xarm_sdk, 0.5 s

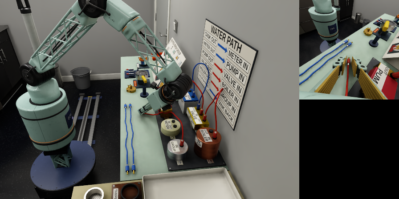R 631 -265 35, -40 55 -73, 81 59 0, 24. Camera 554 -1172 701, 10 83 -55, 99 -12 0
arm.set_servo_cartesian([630.8, -264.6, 34.7, 179.8, -43.1, 126.4])
arm.set_gripper_position(114)

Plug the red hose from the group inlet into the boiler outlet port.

arm.set_servo_cartesian([631.1, -265.0, 31.4, 179.7, -42.8, 126.7])
